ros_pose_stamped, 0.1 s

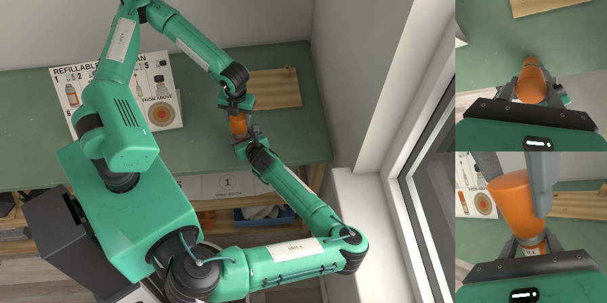R 468 192 92, 11 90 -42, 99 -13 -1, 57. L 468 196 175, 0 0 -100, 64 -77 0, 57. Base. Camera 68 -533 1327, 22 48 -85, 84 -54 -8
right_pose: {position: {x: 0.4681, y: 0.1921, z: 0.0917}, orientation: {x: -0.635, y: -0.555, z: -0.402, w: 0.356}}
right_gripper: {position: 0.0565}
left_pose: {position: {x: 0.4685, y: 0.1962, z: 0.1749}, orientation: {x: 0.940, y: 0.342, z: -0.002, w: 0.000}}
left_gripper: {position: 0.0573}
base: {forward: 0.0000, left: 0.0000, turn_left: 0.000}

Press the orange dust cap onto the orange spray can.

right_pose: {position: {x: 0.4680, y: 0.1921, z: 0.0917}, orientation: {x: -0.635, y: -0.555, z: -0.401, w: 0.357}}
right_gripper: {position: 0.0474}
left_pose: {position: {x: 0.4688, y: 0.1959, z: 0.1690}, orientation: {x: 0.940, y: 0.342, z: -0.001, w: 0.000}}
left_gripper: {position: 0.0441}
